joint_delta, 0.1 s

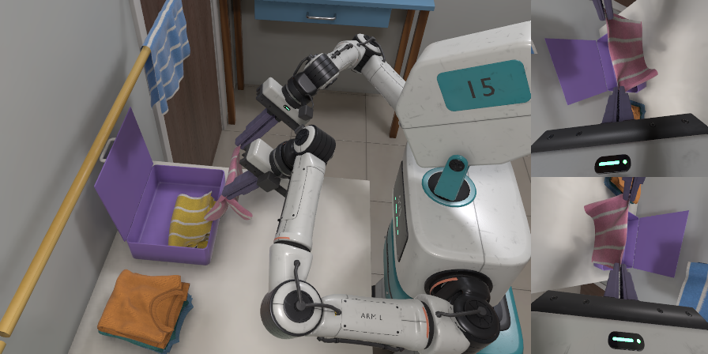R joints 102 57 -69 123 78 -84 -27, 507 -184 228, 67 19 -72, 73 -2 68, 4. L joints 103 12 -72 104 -115 100 172, 508 -24 228, 67 -10 -73, -73 3 -68, 2. Torso joints 206. Base. Camera 337 663 1054, 9 -66 -74, -99 -13 0

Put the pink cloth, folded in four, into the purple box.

R498504499501491507485502 L461483536503451540501498 B500500500
